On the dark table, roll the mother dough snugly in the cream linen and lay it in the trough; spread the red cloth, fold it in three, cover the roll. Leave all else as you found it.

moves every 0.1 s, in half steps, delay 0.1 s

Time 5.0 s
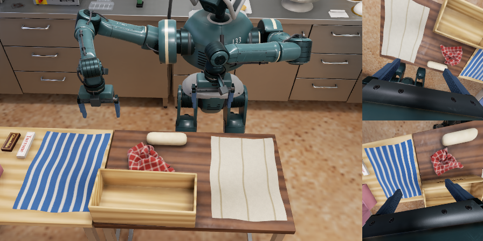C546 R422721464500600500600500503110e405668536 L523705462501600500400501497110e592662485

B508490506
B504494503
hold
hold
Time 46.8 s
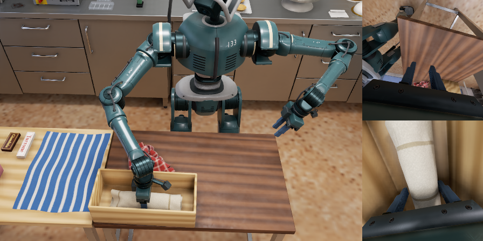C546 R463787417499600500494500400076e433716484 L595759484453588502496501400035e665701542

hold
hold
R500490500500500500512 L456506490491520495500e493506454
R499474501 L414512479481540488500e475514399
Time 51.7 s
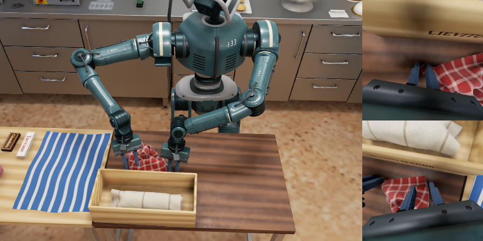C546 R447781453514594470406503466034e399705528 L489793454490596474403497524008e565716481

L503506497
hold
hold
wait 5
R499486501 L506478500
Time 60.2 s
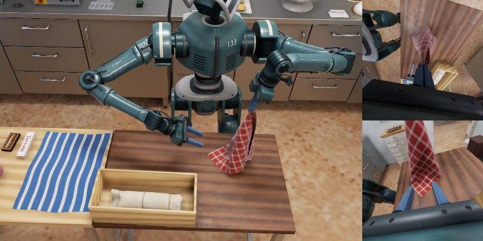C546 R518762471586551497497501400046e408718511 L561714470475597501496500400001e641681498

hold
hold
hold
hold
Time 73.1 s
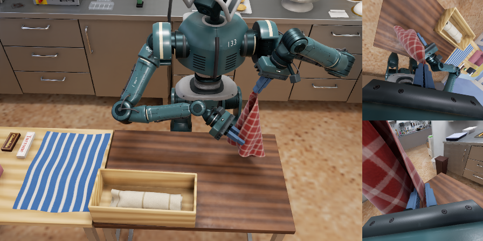C546 R558749455580535451447500415014e441742493 L562693470463593501410464477001e639683496

R501552496e511560550
R498548496e509548546
R499528499
hold
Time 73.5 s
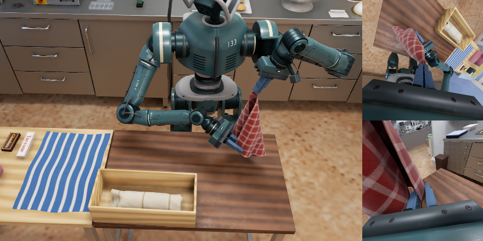C546 R558759455580535451447500415014e443752502 L562693470463593501410464477001e639683496

R501500499
hold
R500500500
hold
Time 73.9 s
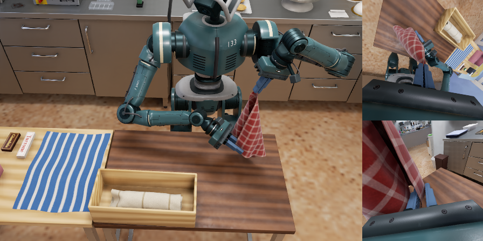C546 R558759455580535451447500415014e443752502 L562693470463593501410464477001e639683496

hold
hold
hold
hold
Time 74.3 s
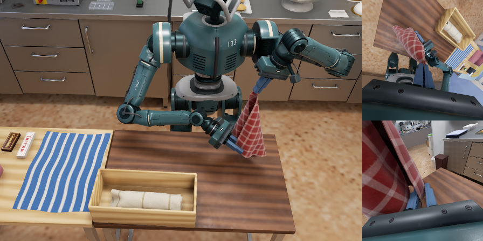C546 R558759455580535451447500415014e443752502 L562693470463593501410464477001e639683496

hold
R493502507
R486504512499500499493e490512523
R489504509499500499493
R496502504500500500494
R500500500
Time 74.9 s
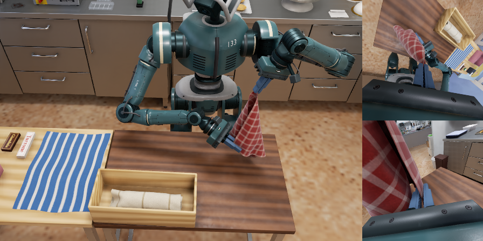C546 R556759457580535451447500415002e441754505 L562693470463593501410464477001e639683496

hold
hold
hold
hold
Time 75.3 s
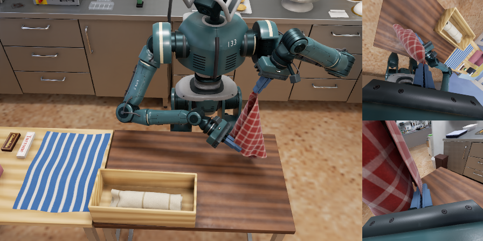C546 R556759457580535451447500415002e441754505 L562693470463593501410464477001e639683496

hold
hold
hold
hold
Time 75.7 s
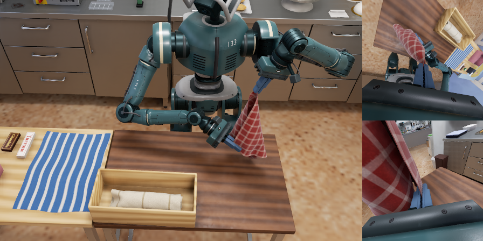C546 R556759457580535451447500415002e441754505 L562693470463593501410464477001e639683496

hold
hold
hold
hold
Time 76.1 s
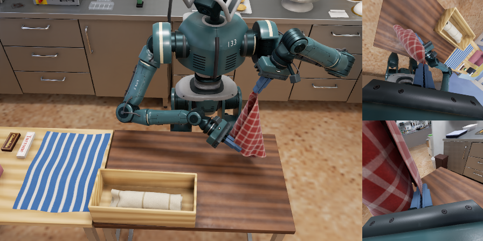C546 R556759457580535451447500415002e441754505 L562693470463593501410464477001e639683496

hold
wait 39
R467474500500498530500 L526520489489514498500
R435450498499496558500 L551538476476528494500
R417442487499492567500 L560544460471532493500e537530531
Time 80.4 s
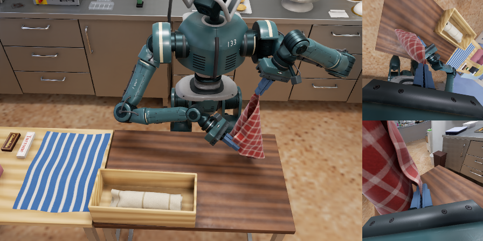C546 R549754456572550451450489414002e438744496 L567697467465593497407465489001e643686499

R415448477502490566500 L554540449473530494500e528526525
R420440466505488561500 L548538441477526493500e518524516
R433430458504488555500 L543536434480524493500e510520509
R448422447505486551500 L541534424480524493500
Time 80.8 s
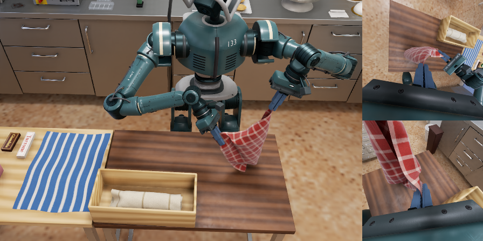C546 R533740449547577458466472410002e436720483 L578705455468594487406469514001e647691502

R466422442508486548500 L540530420480522493500
R481420434509486546500 L539530412480522493500
R492426428511486545500 L538532405483520492500
R503434422512486540500 L535530402487508494500
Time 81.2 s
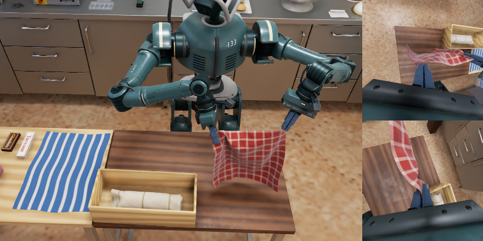C546 R528723436523592468486471405002e449701473 L587712436470593480408477533001e645694500

R510444423510486536500 L529526408491496498500
R507466450505492521500 L518516441496494499500
R503488481500498508500 L506506478
hold
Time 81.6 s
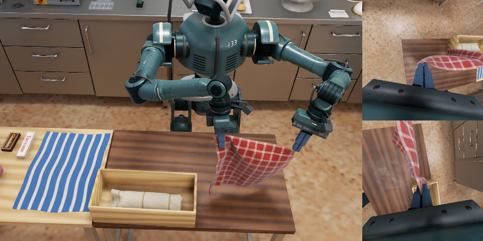C546 R530716426509596475497475403002e462690470 L591716423472593476407480532001e641695496

hold
L500498500
hold
R500502497 L500498500
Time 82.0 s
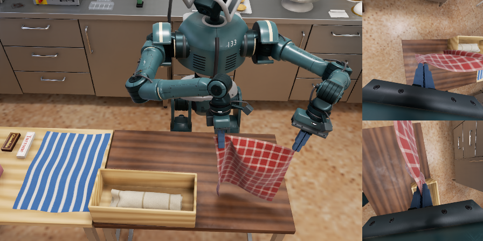C546 R530716426509596474497474403002e462690470 L591716424472593476407480532001e641695496

L500498500
hold
hold
hold
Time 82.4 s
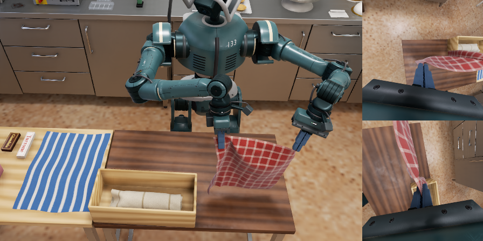C546 R530716425509596474497474403002e462690470 L591715424472593476407480532001e641695496

hold
hold
hold
hold
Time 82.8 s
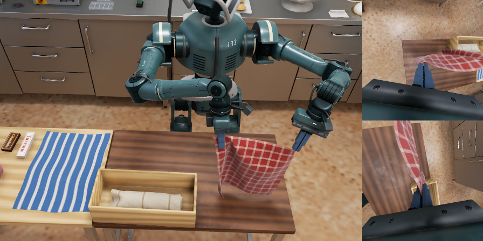C546 R530716425509596474497474403002e462690470 L591715424472593476407480532001e641695496

hold
R499500501 L503500500
R494500500 L506500500
R492500500 L508500500
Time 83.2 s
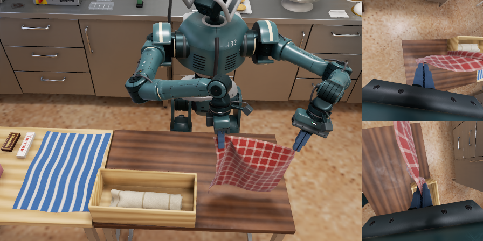C546 R529716426509596474497474403002e462690470 L592715424472593476407480532001e641695496

R489500501 L511500499
R489500501 L511500499
R492500500 L510500501
R492500500 L511500499
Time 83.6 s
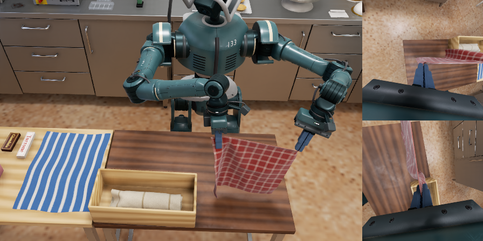C546 R527716426509596474497474403002e460691471 L593715424471593476407480532001e642695497

R500500500 L499500499
hold
hold
hold
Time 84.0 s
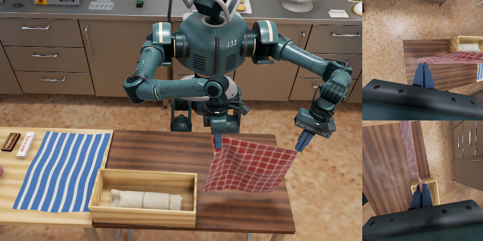C546 R527716426509596474497474403002e460691471 L593715423472593476407480532001e642695497

hold
hold
hold
hold
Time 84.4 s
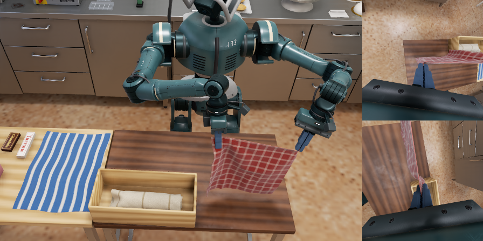C546 R527716426509596474497474403002e460691471 L593715423472593476407480532001e642695497

hold
hold
hold
hold
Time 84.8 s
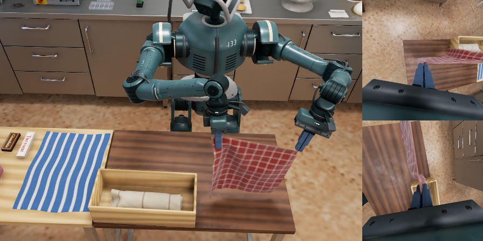C546 R527716426509596474497474403002e460691471 L593715423472593476407480532001e642695497

hold
hold
hold
hold
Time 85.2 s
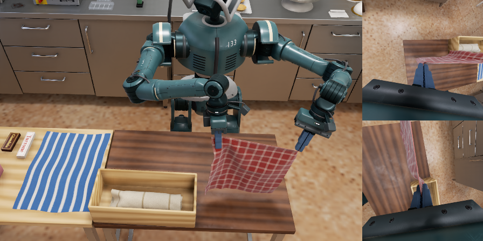C546 R527716426509596474497474403002e460691471 L593715423472593476407480532001e642695497

hold
hold
hold
hold
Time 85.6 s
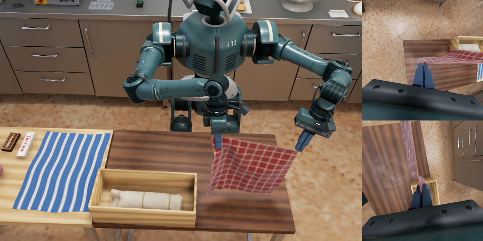C546 R527716426509596474497474403002e460691471 L593715423472593476407480532001e642695497

hold
hold
R501540499500500503500 L500526503500496500500
R501578501502500504500 L500552508501494501500
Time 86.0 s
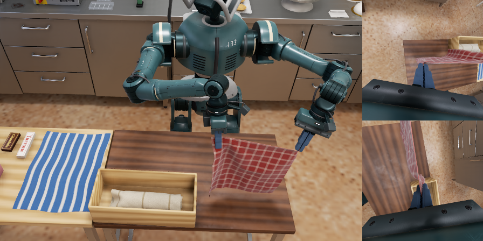C546 R528719426508596474497474403002e460692471 L593717424472593475407480531001e642696497

R501592517506500503500 L503570524506500500500
R501582538508500500500 L502572542507506498500
R501574555 L502570561507510498500
R503572565503500500500 L501570571508512497500
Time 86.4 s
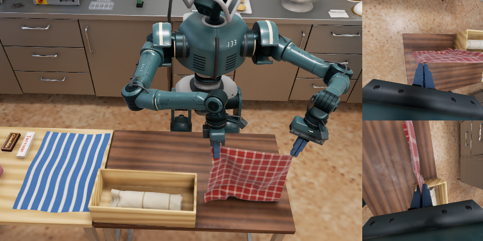C546 R528737433507597478497478402002e456702471 L594732432472594480408479532001e648703503

R501566568503500500500 L504568573510512498500
R501564571 L502566575510512498500
R502562572 L503566578510510498500
R504562571 L502564575510508498500
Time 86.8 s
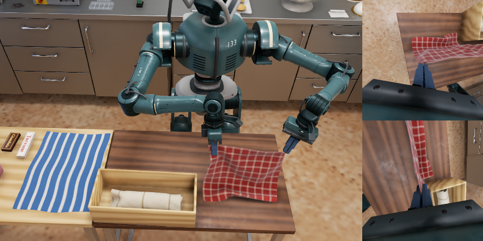C546 R528751448507597479497479402002e452710473 L594747448472596489410478538001e654707513

R502564569497500500500 L504566573510504501500
R501564568494500500500 L502568572510502501500
R502566569494500500500 L504570573510500498500
R502566566494500500500 L504570571508500500500
